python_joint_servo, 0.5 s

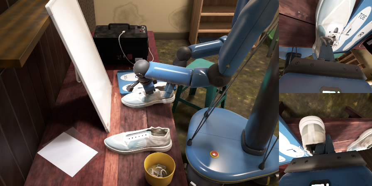R joints -39 -5 95 9 -64 3, 384 71 58, 24 38 -89, -58 79 18, 9. L joints -1 7 84 29 -95 -145, 464 102 81, -8 -48 -87, 55 -75 36, 1. Torso joints 497. Base. Camera 239 1090 825, 22 -77 -60, -96 -28 1
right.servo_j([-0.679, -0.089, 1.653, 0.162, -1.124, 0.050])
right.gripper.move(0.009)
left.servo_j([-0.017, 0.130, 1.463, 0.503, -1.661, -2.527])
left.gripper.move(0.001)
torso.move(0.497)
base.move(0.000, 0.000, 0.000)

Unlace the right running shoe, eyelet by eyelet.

right.servo_j([-0.680, -0.089, 1.641, 0.164, -1.115, 0.045])
right.gripper.move(0.000)
left.servo_j([-0.090, 0.196, 1.542, 0.488, -1.731, -2.408])
left.gripper.move(0.000)
